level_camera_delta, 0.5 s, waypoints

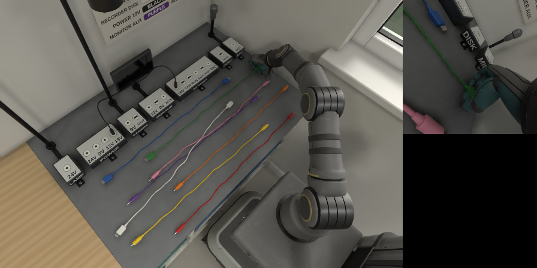R 278 856 738, 15 98 14, -69 0 73, 10, tips 14 22 91, 15 53 92, 5 36 62. Base. Camera 1655, 4 90 44, 100 -5 0

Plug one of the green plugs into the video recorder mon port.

R500491500500500500490t500505499i501495498m501500495 B500500500
